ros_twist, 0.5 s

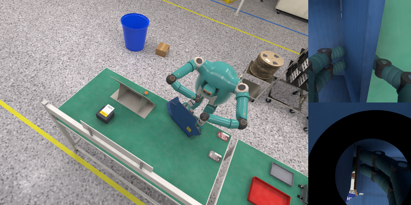R 471 -104 29, 74 -30 -60, 30 95 -11, 0, tips 0 -9 145, 12 6 145, -12 5 146. L 522 129 33, 14 0 -99, 20 98 3, 31, tips 0 20 145, 12 -28 147, -12 -28 147. Base. Camera 1404 208 1464, -50 -31 -81, -64 76 10

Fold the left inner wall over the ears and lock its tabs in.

right_twist: {linear: {x: 0.000, y: 0.000, z: 0.000}, angular: {x: 0.00, y: 0.00, z: 0.00}}
right_gripper: {position: 0.000}
right_thumb: {thumb_x: 0.000, thumb_y: 0.000, thumb_z: 0.000}
right_index: {index_x: 0.000, index_y: 0.000, index_z: 0.000}
right_middle: {middle_x: 0.000, middle_y: 0.000, middle_z: 0.000}
left_twist: {linear: {x: 0.002, y: 0.009, z: -0.003}, angular: {x: -0.05, y: 0.02, z: 0.00}}
left_gripper: {position: 0.021}
left_thumb: {thumb_x: 0.000, thumb_y: -0.015, thumb_z: 0.000}
left_index: {index_x: 0.000, index_y: 0.000, index_z: 0.000}
left_middle: {middle_x: 0.000, middle_y: 0.000, middle_z: 0.000}
cmd_vel: {linear: {x: 0.000, y: 0.000}, angular: {z: 0.000}}
